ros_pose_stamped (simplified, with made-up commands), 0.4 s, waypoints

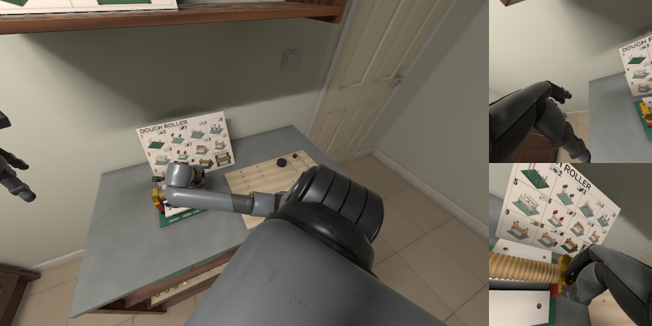R 518 -268 132, 1 2 -100, 55 -84 -1, 15, tips 17 31 123, 25 63 124, 6 62 124, -14 42 57. L 604 58 430, 0 0 -100, -100 0 0, 96, tips 17 13 122, 29 -106 123, 6 -107 125, -18 -107 121. Base. Head -53 47. Camera 99 -63 711, 41 -54 -73, -80 -61 0
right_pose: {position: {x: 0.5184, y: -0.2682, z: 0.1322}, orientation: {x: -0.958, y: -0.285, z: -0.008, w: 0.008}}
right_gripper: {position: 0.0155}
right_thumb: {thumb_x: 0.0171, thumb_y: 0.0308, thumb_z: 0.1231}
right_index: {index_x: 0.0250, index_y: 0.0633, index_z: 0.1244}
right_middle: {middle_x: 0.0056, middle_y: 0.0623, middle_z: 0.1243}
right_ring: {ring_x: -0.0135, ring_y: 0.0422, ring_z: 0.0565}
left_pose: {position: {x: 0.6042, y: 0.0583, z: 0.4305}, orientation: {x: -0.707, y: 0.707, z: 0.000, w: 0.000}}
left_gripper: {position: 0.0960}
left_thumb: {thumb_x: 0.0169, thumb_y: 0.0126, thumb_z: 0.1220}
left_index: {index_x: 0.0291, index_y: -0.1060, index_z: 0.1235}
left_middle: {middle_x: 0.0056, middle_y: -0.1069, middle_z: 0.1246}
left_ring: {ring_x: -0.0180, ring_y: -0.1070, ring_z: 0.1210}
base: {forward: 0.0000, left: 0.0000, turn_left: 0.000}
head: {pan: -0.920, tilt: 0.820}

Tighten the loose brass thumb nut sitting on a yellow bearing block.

right_pose: {position: {x: 0.5189, y: -0.2679, z: 0.1333}, orientation: {x: -0.986, y: -0.166, z: -0.003, w: 0.003}}
right_gripper: {position: 0.0007}
right_thumb: {thumb_x: 0.0189, thumb_y: 0.0500, thumb_z: 0.1166}
right_index: {index_x: 0.0240, index_y: 0.0523, index_z: 0.1216}
right_middle: {middle_x: 0.0056, middle_y: 0.0537, middle_z: 0.1203}
right_ring: {ring_x: -0.0133, ring_y: 0.0414, ring_z: 0.0570}
left_pose: {position: {x: 0.6042, y: 0.0577, z: 0.4303}, orientation: {x: -0.707, y: 0.707, z: 0.000, w: 0.000}}
